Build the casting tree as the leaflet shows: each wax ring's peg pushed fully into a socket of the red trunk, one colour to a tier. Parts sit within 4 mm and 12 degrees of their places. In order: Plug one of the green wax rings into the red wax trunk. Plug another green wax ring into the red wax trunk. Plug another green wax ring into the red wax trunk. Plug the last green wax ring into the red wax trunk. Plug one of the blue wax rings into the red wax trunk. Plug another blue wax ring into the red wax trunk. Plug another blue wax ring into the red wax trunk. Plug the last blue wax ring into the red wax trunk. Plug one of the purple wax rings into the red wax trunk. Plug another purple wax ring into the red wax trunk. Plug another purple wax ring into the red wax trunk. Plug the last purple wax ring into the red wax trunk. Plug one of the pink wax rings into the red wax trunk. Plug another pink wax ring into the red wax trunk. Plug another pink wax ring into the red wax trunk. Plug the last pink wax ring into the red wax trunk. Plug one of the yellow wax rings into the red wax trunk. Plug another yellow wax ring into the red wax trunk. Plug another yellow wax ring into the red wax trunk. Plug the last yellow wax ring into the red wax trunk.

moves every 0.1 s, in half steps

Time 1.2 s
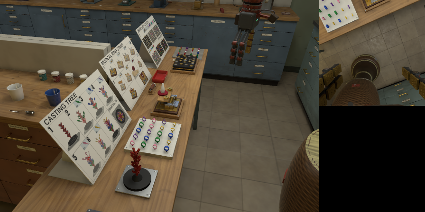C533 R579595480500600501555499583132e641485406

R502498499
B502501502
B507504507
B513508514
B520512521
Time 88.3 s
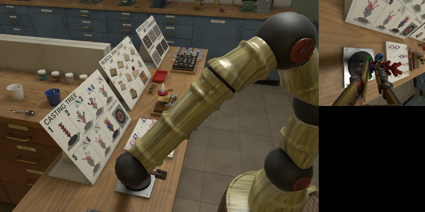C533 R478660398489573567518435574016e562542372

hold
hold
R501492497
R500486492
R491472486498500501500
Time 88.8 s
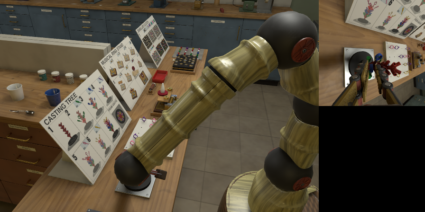C533 R477659397489573567518435574016e563541372

R481458487
R462448505496500501500
R449448530492500502500
R447458567484500503500
R459472596476500505500
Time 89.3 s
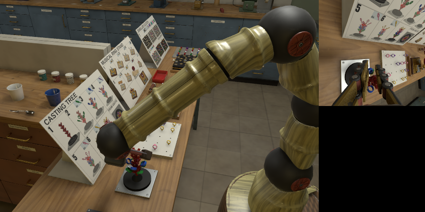C533 R466648405489579561519442579016e563539375

R476490620467500508500
R493504632459500510500
R505514632455500512500
R512520626454500512500
R519528622458500513500
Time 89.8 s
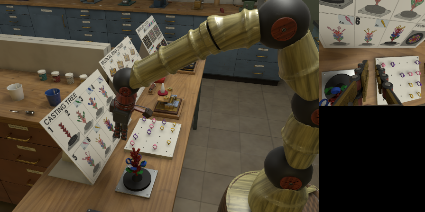C533 R465651437482594528522477595016e566537388

R523536621462500512500
R528548617469500509500
R531558608476500505500
R529566579486500502500
R522562550494500502500
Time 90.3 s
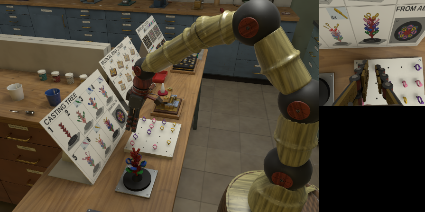C533 R471666464477597505523500597016e560542406

R513546521
R506524505
R503508497
hold
hold
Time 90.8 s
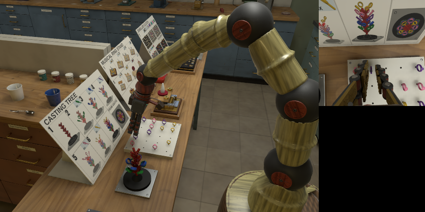C533 R472671465476597506523500597016e557544409

hold
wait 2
R501496496
R500496494
hold
R501496497
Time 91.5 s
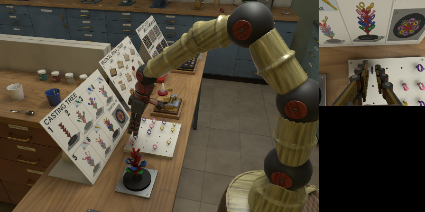C533 R472671465476597506523500597016e557544409

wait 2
R502502499
R500510500
R500516500
R502516499
R502510499
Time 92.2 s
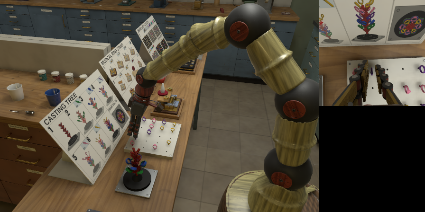C533 R472674465476597506523500597016e556545410

R503504497
hold
R501498497500500500484
R502498499
hold
